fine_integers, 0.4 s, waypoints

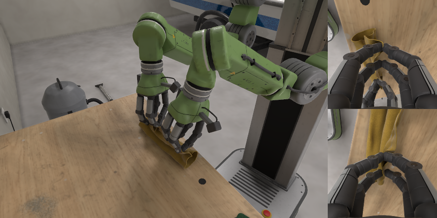R 589 -169 937, 14 12 -98, 98 13 15, 0, tips 19 -2 146, 18 7 147, -18 10 148, -18 -6 147. L 624 -43 956, 16 -20 -97, 95 -23 20, 0, tips 18 6 147, 18 -6 148, -18 -5 148, -18 5 148. Camera 943 247 1364, -56 -59 -58, -71 70 -3
58937,-16866,93723,20424,23408,2886,0,1850,-193,14604,1842,699,14688,-1842,988,14761,-1842,-556,14736,62443,-4330,95599,22810,17664,90,0,1807,562,14743,1842,-643,14752,-1842,-534,14788,-1842,461,14807

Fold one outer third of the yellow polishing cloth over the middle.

61240,-17329,93530,21202,22792,2900,0,1802,2658,12539,1842,-3512,11488,-1842,-3409,11473,-1842,3738,11256,66597,-5283,95356,21704,18815,194,0,1811,-1589,13542,1842,2358,12952,-1842,2567,12888,-1842,-2638,12857
